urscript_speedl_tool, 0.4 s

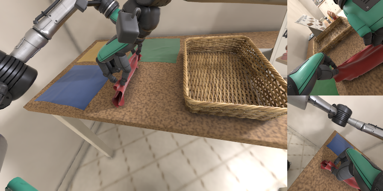R -100 211 256, -5 100 0, -97 -5 22, 0, tips 15 39 122, 17 54 123, 7 45 63, -10 43 56, -22 42 51. L -67 210 427, -5 100 2, -98 -5 21, 0, tips 16 -47 124, 15 -62 126, 6 -45 63, -10 -42 56, -22 -42 51. Base. Head 22 28. Camera 1097, -10 73 67, 99 14 0

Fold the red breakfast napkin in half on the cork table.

speedl(in_tool([-0.002, -0.057, 0.039, -0.10, 0.00, 0.00]), a=5) # right
rq_move(255) # right
set_thumb([0.000, 0.000, 0.000]) # right
set_index([0.000, 0.000, 0.000]) # right
set_middle([0.000, 0.000, 0.000]) # right
set_ring([0.000, 0.000, 0.000]) # right
set_little([0.000, 0.000, 0.000]) # right
speedl(in_tool([0.001, -0.057, 0.039, -0.10, 0.01, 0.00]), a=5) # left
rq_move(255) # left
set_thumb([0.000, 0.000, 0.000]) # left
set_index([0.000, 0.000, 0.000]) # left
set_middle([0.000, 0.000, 0.000]) # left
set_ring([0.000, 0.000, 0.000]) # left
set_little([0.000, 0.000, 0.000]) # left
set_base([0.000, 0.000, 0.000])
set_head([0.00, 0.00])
